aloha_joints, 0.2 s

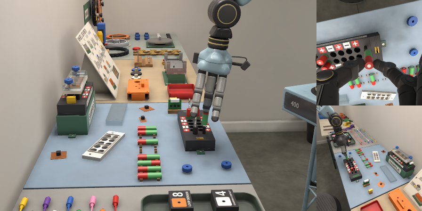R joints 27 4 10 140 1 29 -75, 460 -122 140, 13 -2 -99, 56 83 6, 14, tips 0 -20 176, 30 107 171, 0 17 178, -30 107 171. Torso joints 476. Camera 1043 862 558, -37 -86 -35, -92 39 0
[0.478, 0.068, 0.170, 2.444, 0.025, 0.501, -1.304, 0.09, 0.000, -0.020, 0.176, 0.030, 0.107, 0.171, 0.000, 0.017, 0.178, -0.030, 0.107, 0.171, 0.476]

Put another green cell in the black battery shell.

[0.491, 0.100, 0.105, 2.391, -0.007, 0.552, -1.049, 0.00, 0.000, -0.015, 0.174, 0.030, 0.109, 0.170, 0.000, 0.009, 0.175, -0.030, 0.109, 0.170, 0.476]
